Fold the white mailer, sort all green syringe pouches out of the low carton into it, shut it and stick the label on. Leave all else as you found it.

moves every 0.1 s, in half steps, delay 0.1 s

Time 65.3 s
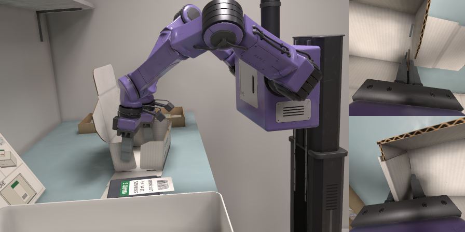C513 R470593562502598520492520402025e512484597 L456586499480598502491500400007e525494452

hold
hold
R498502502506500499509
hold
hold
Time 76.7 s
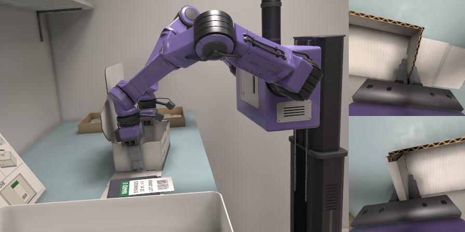C513 R470594560500600500492500400013e511485608 L465593499510600499492500400007e520500455

hold
hold
hold
hold
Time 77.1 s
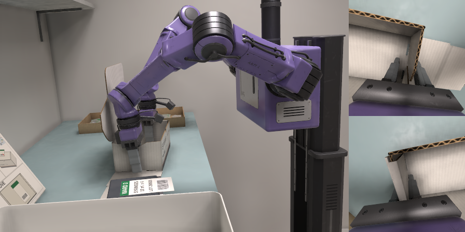C513 R470594560499600500492500400013e511484608 L465594498511599499492500400040e519501456

hold
L496476500
L498432500
L499390494e535454488
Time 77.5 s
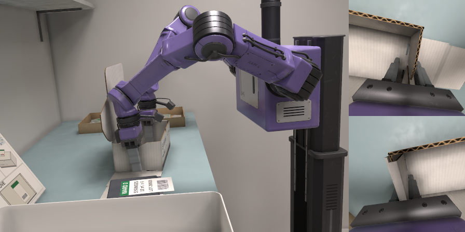C513 R470594560499600500492500400013e511484608 L465592498511599499492500400040e519501456

L500374484e542452481
L496386462508498501500e548468461
L493412434524498501500
R500518500496500498500 L490442409536498502467
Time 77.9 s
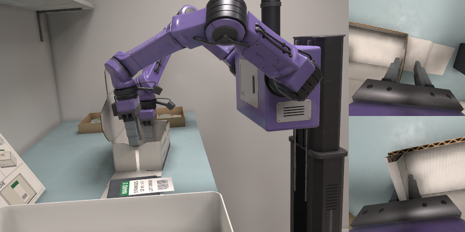C513 R469594560499600500492500400013e511484608 L465571495509600502493503400040e527492452

R500518498490500497500 L488464389542498501500
R500518500484500498500 L485478381542498501500
R500518500480500498500 L485486379544498501500e544562423
R500518500478500498500 L485498379544498501500e533568436
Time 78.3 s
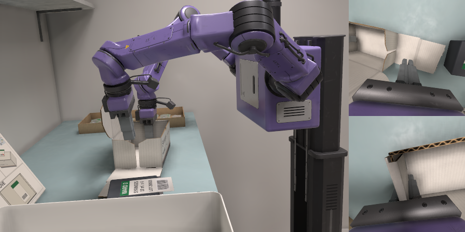C513 R469594560498600494492494400013e511484611 L463563475508596528494528404004e537497436

R500518500480500498500 L485514379545498503500
R500516500480500498500 L485530385541498504500
R500516500480500498500 L486542395538498502500
R500516500484500498500 L489538421528498501500
